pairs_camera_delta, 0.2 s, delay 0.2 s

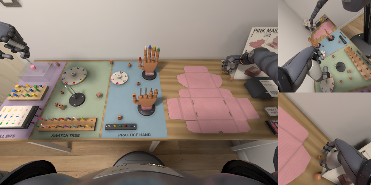R 576 -153 765, 15 55 82, -1 -83 56, 25, tips 15 27 124, 24 67 125, 6 67 125, -10 40 66, -22 39 60. L -410 -115 398, 0 56 83, -100 8 -5, 14, tips 17 -26 106, 17 -68 108, 7 -44 74, -10 -40 66, -21 -39 60. Base. Head 0 56. Camera 589, 0 -56 -83

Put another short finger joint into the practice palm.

R: position x=-1 y=+13 z=+20 grip=-6 thumb thumb_x=+0 thumb_y=+4 thumb_z=+0 index index_x=+0 index_y=-3 index_z=+0 middle middle_x=+0 middle_y=-3 middle_z=+0 ring ring_x=+0 ring_y=+1 ring_z=+0 little little_x=+0 little_y=+0 little_z=-1 | L: position x=+0 y=+0 z=+0 grip=+1 thumb thumb_x=+0 thumb_y=+0 thumb_z=+0 index index_x=+0 index_y=+0 index_z=+0 middle middle_x=+0 middle_y=+0 middle_z=+0 ring ring_x=+0 ring_y=+0 ring_z=+0 little little_x=+0 little_y=+0 little_z=+0 | base forward=+0 left=+0 turn_left=+0.0
